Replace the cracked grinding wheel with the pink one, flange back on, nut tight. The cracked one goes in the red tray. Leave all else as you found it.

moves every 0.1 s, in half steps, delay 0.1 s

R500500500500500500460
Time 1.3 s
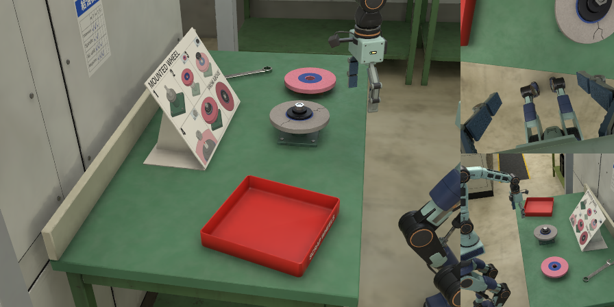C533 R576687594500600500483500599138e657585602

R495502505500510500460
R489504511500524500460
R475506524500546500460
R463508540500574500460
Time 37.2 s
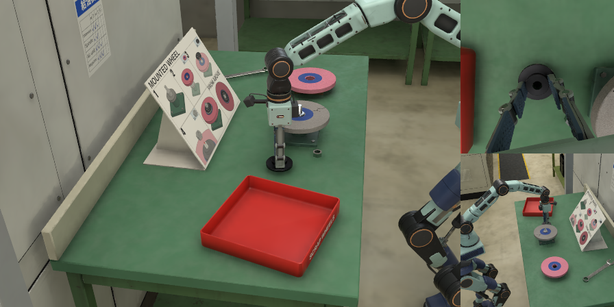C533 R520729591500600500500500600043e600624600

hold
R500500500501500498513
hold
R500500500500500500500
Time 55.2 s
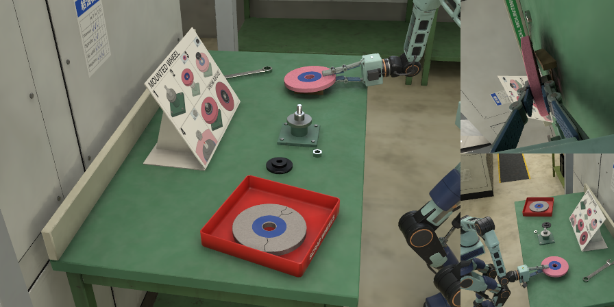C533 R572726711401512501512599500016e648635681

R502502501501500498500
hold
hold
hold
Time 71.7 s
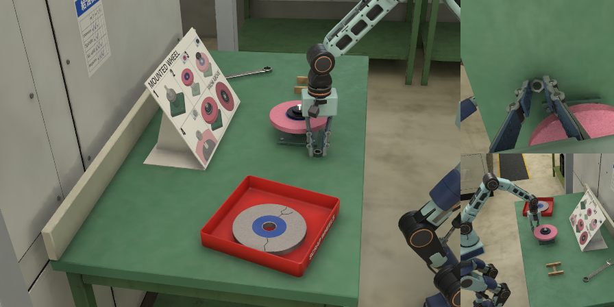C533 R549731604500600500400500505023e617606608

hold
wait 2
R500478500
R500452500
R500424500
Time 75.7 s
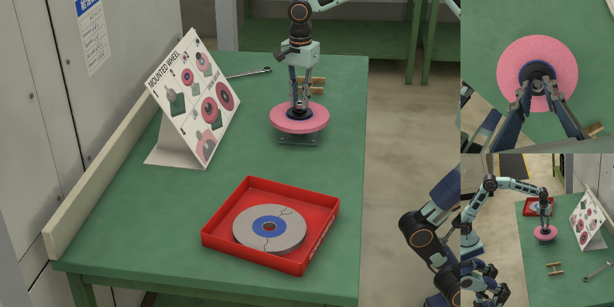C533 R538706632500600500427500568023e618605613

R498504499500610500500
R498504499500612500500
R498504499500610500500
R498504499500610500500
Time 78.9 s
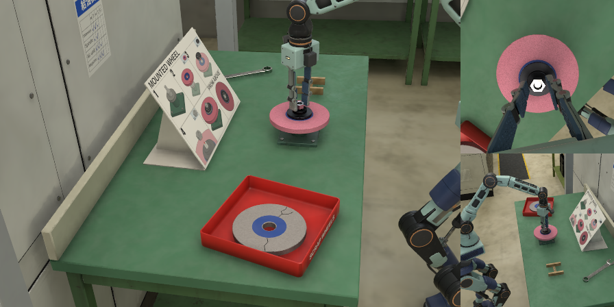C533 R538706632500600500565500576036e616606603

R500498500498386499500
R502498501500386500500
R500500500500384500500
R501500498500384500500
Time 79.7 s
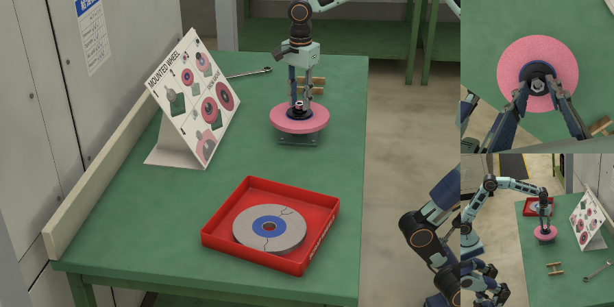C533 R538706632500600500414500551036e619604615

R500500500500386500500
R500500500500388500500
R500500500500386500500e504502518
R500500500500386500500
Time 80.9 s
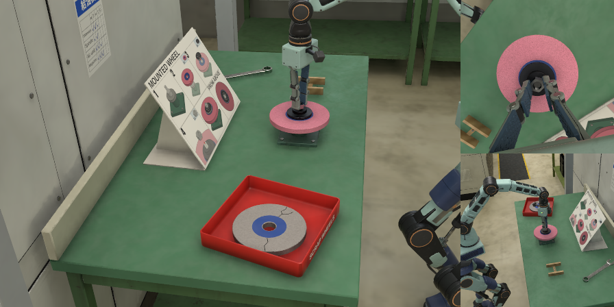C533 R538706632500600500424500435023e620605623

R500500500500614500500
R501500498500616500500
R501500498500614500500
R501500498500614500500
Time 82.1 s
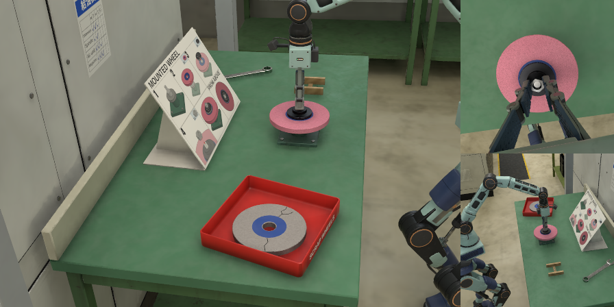C533 R538706632500600500534500594023e617605607

R498500499500614500500e492508467
R498500499500616500500
R498500499500612500500
R498500499500614500500
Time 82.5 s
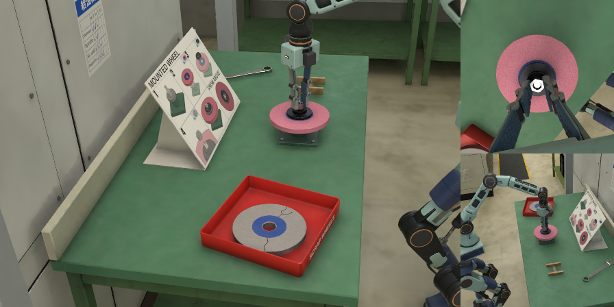C533 R538706632500600500590500545023e615607602

R498500499500612500500
R498500499500614500500
R498500499500614500500
R498500499500616500500
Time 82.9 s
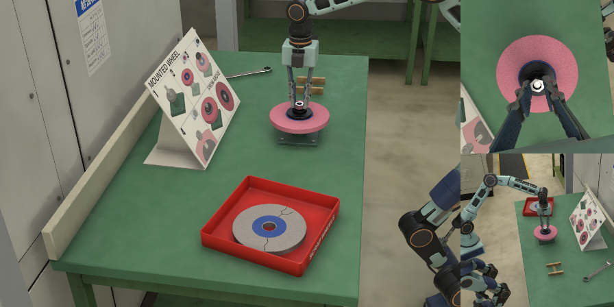C533 R538706632500600500587500451023e613609594

R498500499500614500500
R499500498500606500513
R499500498500564500500
R500500500500524500500
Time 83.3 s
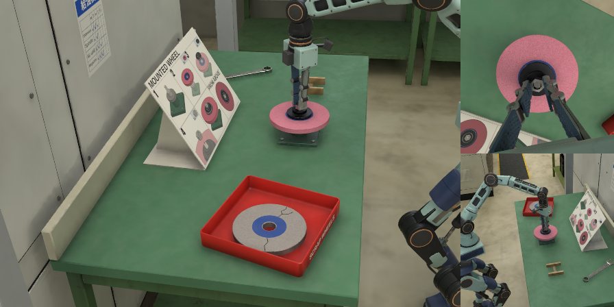C533 R538706631500600500536500407027e612612590

R501500502
hold
hold
R502500501500452500500e503496505
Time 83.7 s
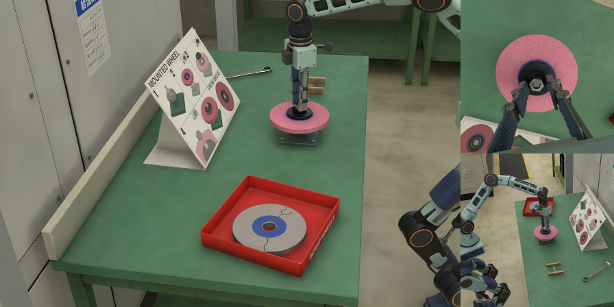C533 R538706631500600500532500405036e611612589

R502500501500402500500
R500500500500388500500
R499500502500386500500
R500500500500386500500
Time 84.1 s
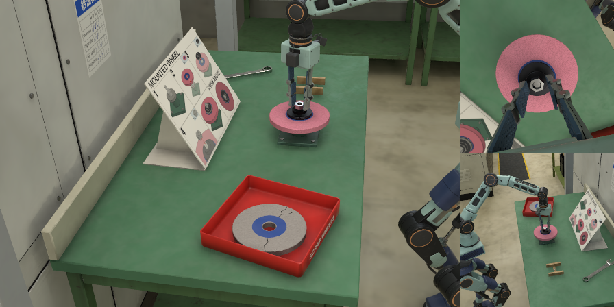C533 R538706632500600500590500457036e613609594

R500500500500386500500
R500500500500384500500
R500500500500386500500
R500500500500386500500
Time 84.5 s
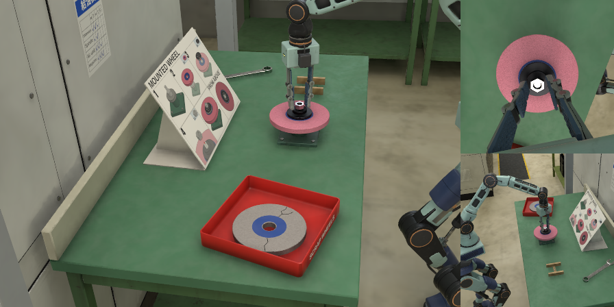C533 R538706631500600500591500542036e615607601

R500500500500386500500
R500500500500384500500
R500500500500388500500
R500500500500386500500
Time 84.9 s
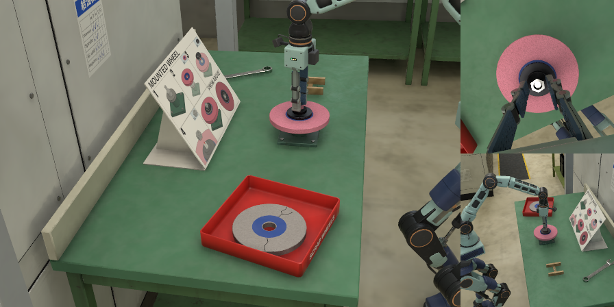C533 R538706631500600500538500593036e616606605

R499500502500384500500
R499500502500384500500
R500500500500388500500
R502500501500388500500
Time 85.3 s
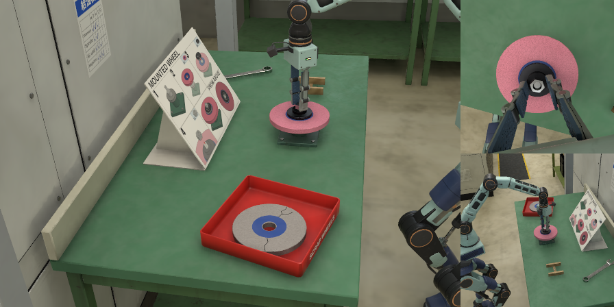C533 R538706631500600500443500582036e618605613

R502500501500388500500
R500500500500384500500e502500517
R500500500500384500500
R500500500500388500500
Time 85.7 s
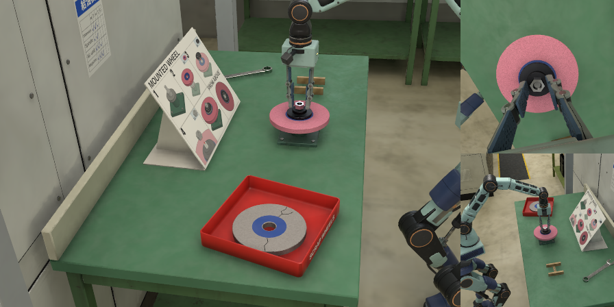C533 R538706631500600500400500510036e619604617

R499500502500386500500
R500500500500384500500
R500502500500396500463
R500502500500434500500
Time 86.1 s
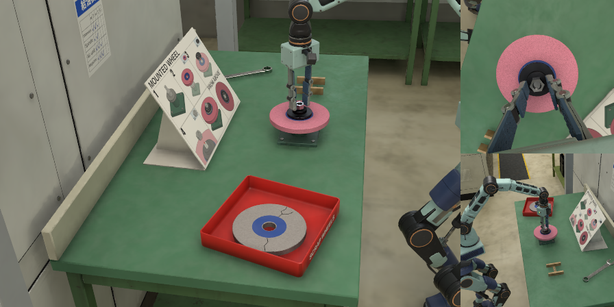C533 R538706632500600500427500432036e620605623

R500500500500478500500
hold
hold
hold
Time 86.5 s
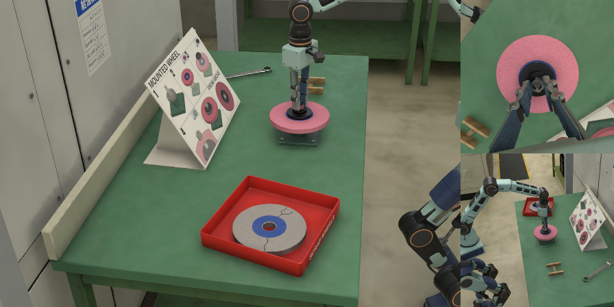C533 R538706632500600500434500425023e620605624

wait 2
R500498500500548500500
R500498500500598500500
R500498500500616500500
R500498500500612500500
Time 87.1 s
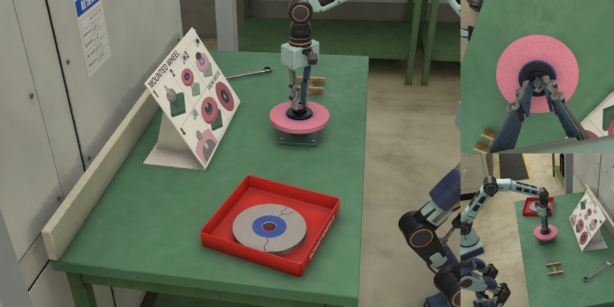C533 R538706632500600500407500464023e619605620

R500498500500612500500
R500498500500612500500
R500498500500612500500
R500498500500616500500
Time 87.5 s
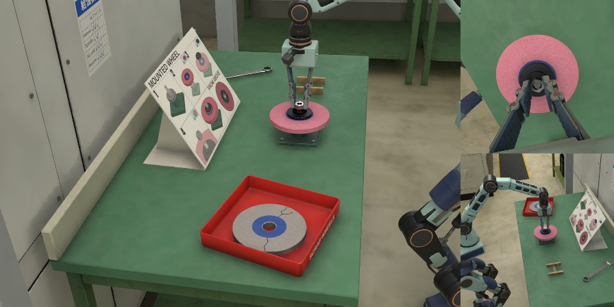C533 R538706632500600500411500547023e618605615

R500498500500616500500
R500498500500614500500
R500498500500614500500
R500498500500616500500
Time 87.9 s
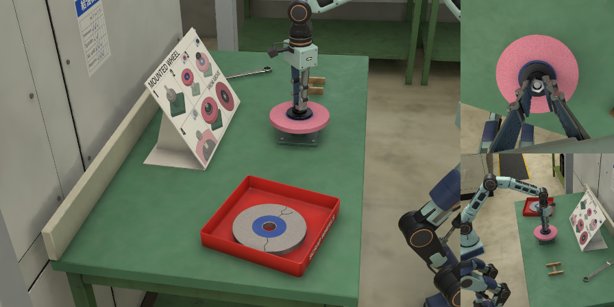C533 R538706632500600499468500595023e618605611

R498498499500614500500
R498498499500614500500
R498498499500616500500e490508466
R498498499500614500500
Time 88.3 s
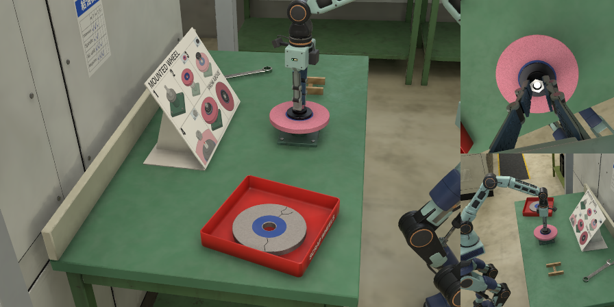C533 R538706632500600500553500585023e616606605

R499498498500614500500
R498498499500612500500
R498498499500614500500
R498498499500616500500
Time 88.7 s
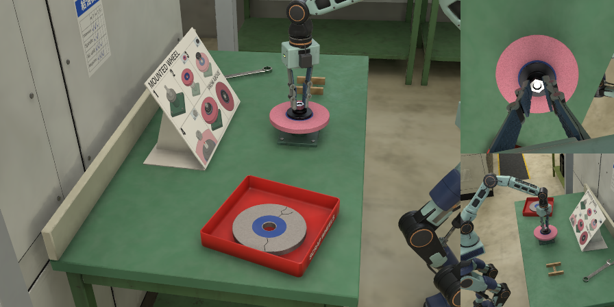C533 R538706632500600500600500503023e614608597

R499498498500614500500
R499498498500616500500
R499498498500612500500
R499498498500606500513
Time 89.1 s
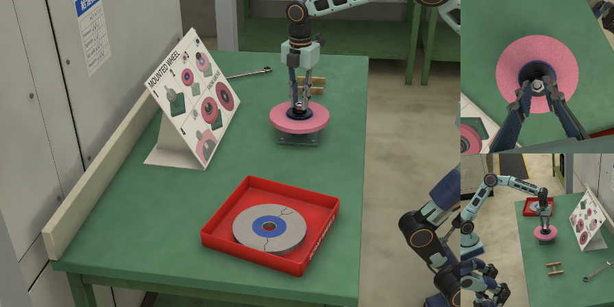C533 R538707632500600500567500425023e612611591

R499498498500566500500
R499498498500524500500
hold
hold
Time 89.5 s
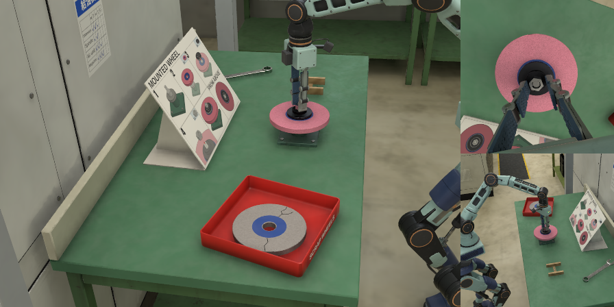C533 R538706631500600500531500405036e611612589

hold
hold
R501500502500450500500
R501500502500402500500
R500498500500386500500e509486521
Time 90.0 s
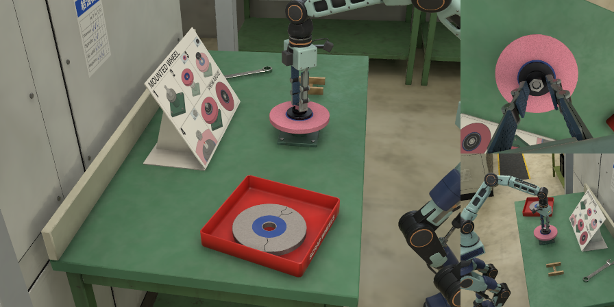C533 R538706632500600500555500416036e612611592

R501500498500386500500
R500500500500388500500
R499500502500386500500
R498500499500386500500
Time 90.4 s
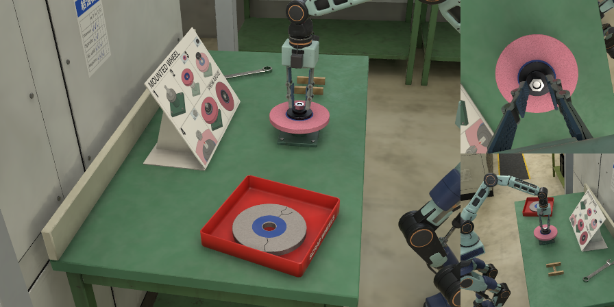C533 R538706632500600500597500477036e613609596

R500500500500388500500
R502500501500386500500
R500500500500384500500
R500500500500386500500
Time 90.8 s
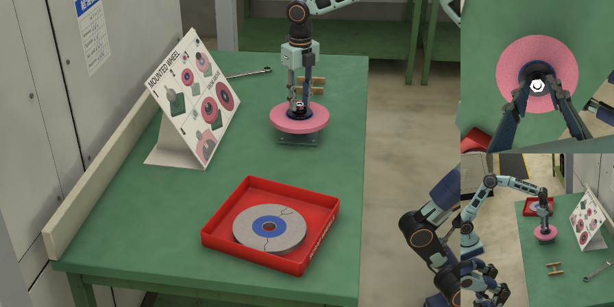C533 R538706632500600500573500569036e616606604

R500500500500388500500
R500500500500384500500
R500500500500388500500
R500500500500388500500
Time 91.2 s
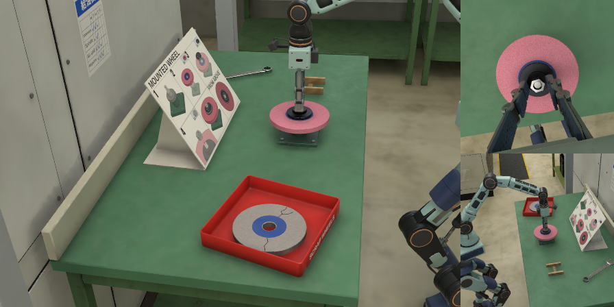C533 R538706631500600500495500600036e617605610

R499500502500384500500
R499500502500386500500
R500500500501386498500
R500500500501388498500
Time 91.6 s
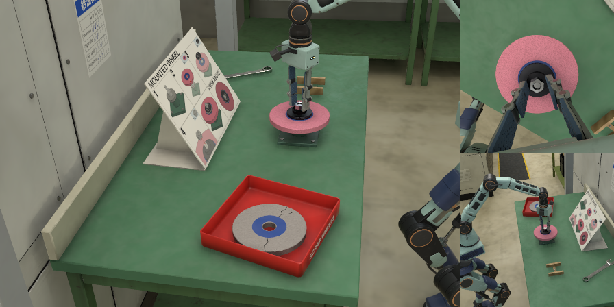C533 R538706632500600500420500559036e618605615

R500500500500388500500e506500518
R502500501500386500500
R502500499500384500500
R500502500500386500500
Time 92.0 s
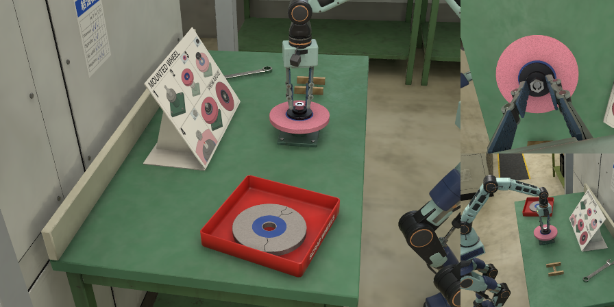C533 R538706631500600500403500477036e620605620

R500502500500396500463
R500500500498436499500
R500498500498478499500
hold
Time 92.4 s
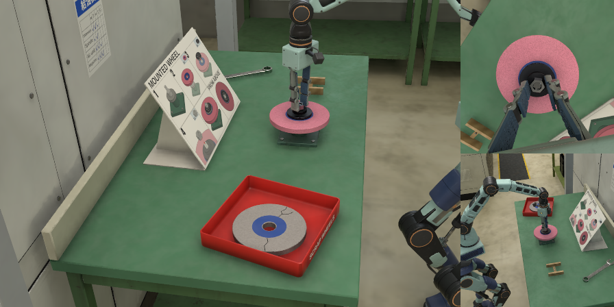C533 R538706632500600500434500425024e620605624

hold
hold
R500500500500548500500
R500500500500598500500
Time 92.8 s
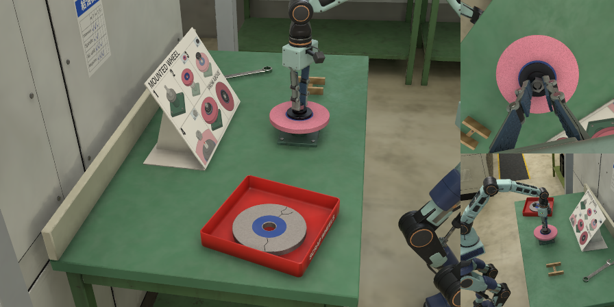C533 R538706632500600500424500436023e620605623

R500500500500612500500
R500500500500616500500
R500500500500614500500
R500500500500612500500
